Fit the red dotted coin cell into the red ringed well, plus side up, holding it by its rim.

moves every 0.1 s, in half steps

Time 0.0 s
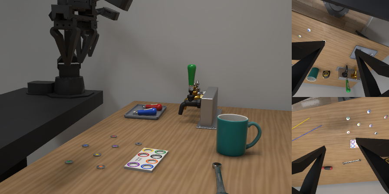C510 R464509422499600500516501599066 L453512515499600501517499599066

R500486500502500496491 L500482500496500498500
R503496514502494496500
R510508535502486494488
R517528565502476492500
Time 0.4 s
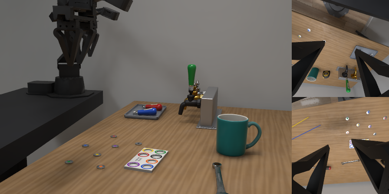C510 R464510424500600500513500599049 L453512515499600501517499599066

R524546591502466492491
R527556609502460492500
R529560619502458490491
R529562621502458490500
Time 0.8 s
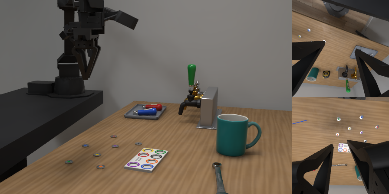C510 R468520440502600500493500600031 L453512515499600501517499599066

R527564621502458490500
R527564619502458490500
R529564619502456490500
R531566618504456490500
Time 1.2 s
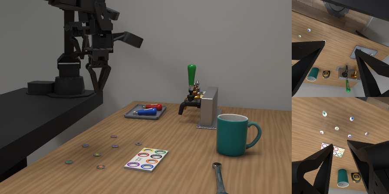C510 R472532457505600501470500595031 L453512515499600501517499599066

R531566616504458490500
R529566615504458490500
R527568615504458490500
R525572615504458490500
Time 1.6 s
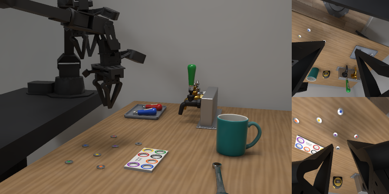C510 R476544474507600503449501586031 L453512515500600501517499599066

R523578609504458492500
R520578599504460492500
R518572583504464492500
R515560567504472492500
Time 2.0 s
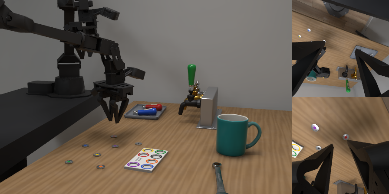C510 R478559487508600505432502573031 L453512515500600501517499599066

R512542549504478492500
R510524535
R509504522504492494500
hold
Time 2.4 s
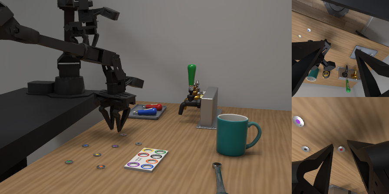C510 R479565491509599506427503568031 L453512515500600501517499599066

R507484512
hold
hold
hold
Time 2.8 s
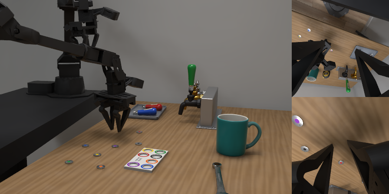C510 R479565491509599506427503568031 L453512515500600501517499599066

hold
hold
R521478517508500490500
R535476524513500487500
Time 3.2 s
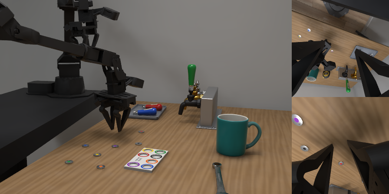C510 R480565492510599507427503568031 L453512515500600501517499599066

R552470534519502481500
R564470541525504475500
R570472545527504473500
R570478545529504471500
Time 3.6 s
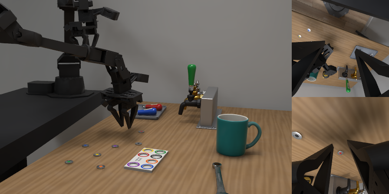C510 R486564496519597515428503569031 L453512515500600501517499599066

R554492537523504477500
R539504524517502483500
R523504515
hold
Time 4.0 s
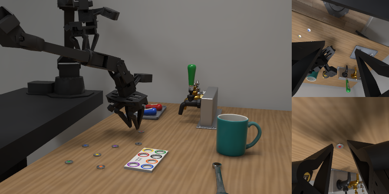C510 R493565500528593524429504570031 L453512515500600501517499599066

R508494502504500496500
hold
hold
hold
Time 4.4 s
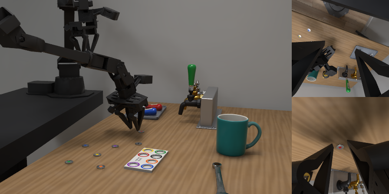C510 R493566500529593524429504570031 L453512515500600501517499599066

hold
R518488511504502498500
R529490517504504498500
R537494524506504498500
R537494524506504496500
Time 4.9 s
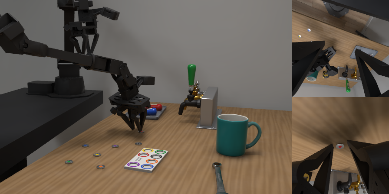C510 R495567502529593524429503571031 L453512515500600501517499599066

R531492519
R523490515
hold
R512484509
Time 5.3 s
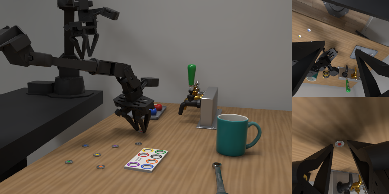C510 R498569504529592525430503571031 L453512515500600501517499599066

hold
hold
hold
hold
hold
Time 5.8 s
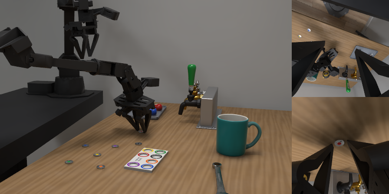C510 R498569504529592525430503571031 L453512515500600501517499599066

R508484504502502498493
hold
R508484502502502498493
hold
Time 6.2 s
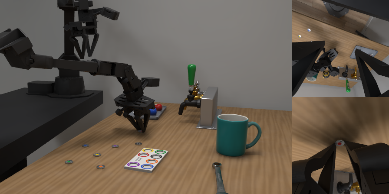C510 R498569504529592525430502572019 L453512515500600501517499599066

R508484502502502496493
hold
R508462498504502496500
R508422490506502494500
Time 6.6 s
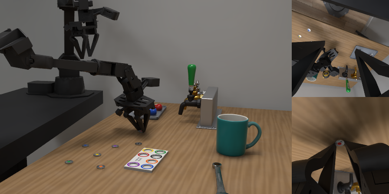C510 R499569504529592525431502572019 L453512515500600501517499599066

R510394466506506492500
R513376433508512490500
R518368403511516486500
R522380379511520486500
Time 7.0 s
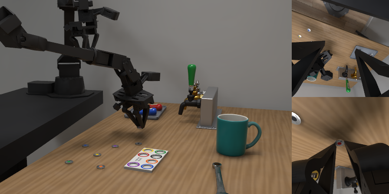C510 R498562493530593523435503576019 L453512515500600501517499599066

R520404365511520488500
R518422359508520490500
R516438359508520490500
R515450357506522490500
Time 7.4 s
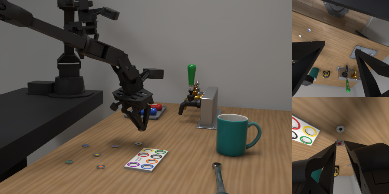C510 R499559471533592520443502582019 L453512515500600501517499599066

R514462367506520490500
R513470380506518490500
R510488406504516492500
R507510434502512496500
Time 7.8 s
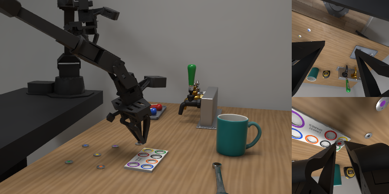C510 R499562453535592517452503587019 L453512515500600501517499599066

R506516460
R507504480502504496500
hold
hold
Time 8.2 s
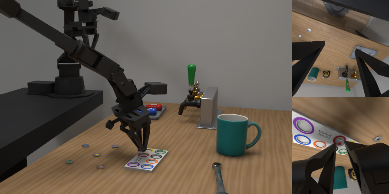C510 R499565449535592516454503589019 L453512515500600501517499599066

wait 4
R504498504498494494500
R506504508494488490500
R506506510494486490500
R506506510498490492500
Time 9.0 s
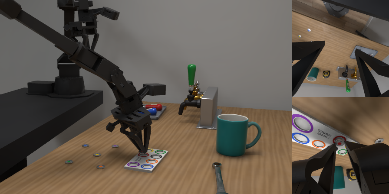C510 R500566450538591515450506586019 L453512515500600501517499599066

R504502508500494494500
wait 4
R502494502
hold
hold
R502494502500502496500
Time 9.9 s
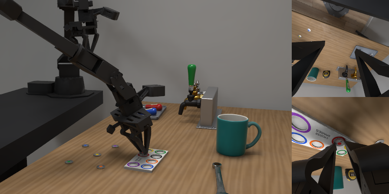C510 R500567450539591516449507585019 L453512515500600501517499599066

R504494502502504496500
hold
hold
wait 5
R506490504500504500500
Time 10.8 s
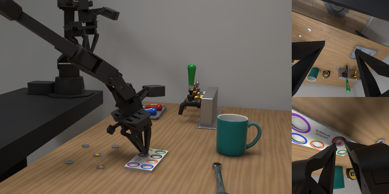C510 R501567450540590516450507586019 L453512515500600501517499599066

R508488504498506502500
R508486504
hold
hold
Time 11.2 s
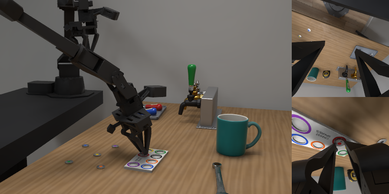C510 R501567450538591513452507588019 L453512515500600501517499599066

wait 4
R510472506502500494500
R510458508504500492500
R510456508
R510456508504500492510
R510456508504500492505
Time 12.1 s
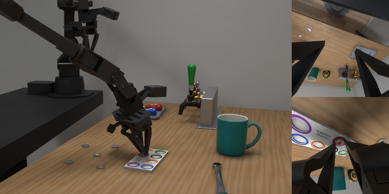C510 R501567450538592513452507588029 L453512515500600501517499599066

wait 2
R510452506
R514436507504500490500
R514418507
R508396504
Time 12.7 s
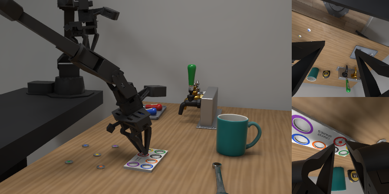C510 R500566449537592513452507588024 L453512515500600501517499599066

R500378504506500490540
R492366502506500490540
R484366497506500490528
R480376495504500490500
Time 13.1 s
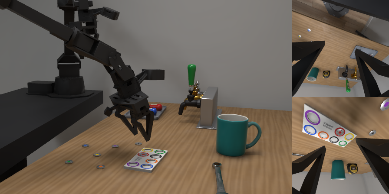C510 R499554449538592513453507588066 L453512515500600501517499599066

R480392495
R486414497
hold
hold
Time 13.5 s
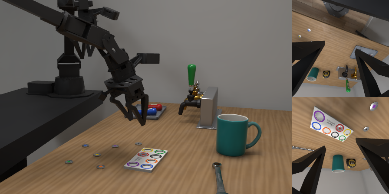C510 R496546448539591513453507588066 L453512515500600501517499599066

hold
hold
hold
hold
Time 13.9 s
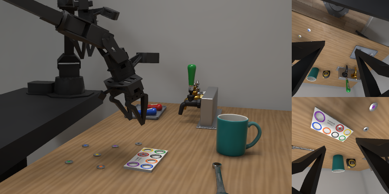C510 R496546448539591513453507588066 L453512515500600501517499599066

hold
hold
hold
hold
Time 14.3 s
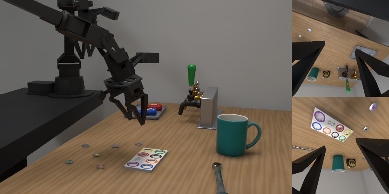C510 R496546448538591513453507588066 L453512515500600501517499599066

done
